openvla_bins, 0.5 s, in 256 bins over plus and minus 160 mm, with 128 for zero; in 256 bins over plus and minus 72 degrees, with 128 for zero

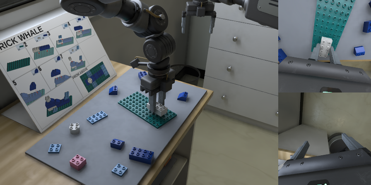R 255 -274 1308, 0 83 56, 100 1 -1, 110. L 59 42 975, 0 83 56, 71 -39 58, 30. Base. Camera 637, 0 -83 -56

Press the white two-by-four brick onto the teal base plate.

128 128 128 128 128 128 255 129 131 131 128 128 128 47 128 128 128
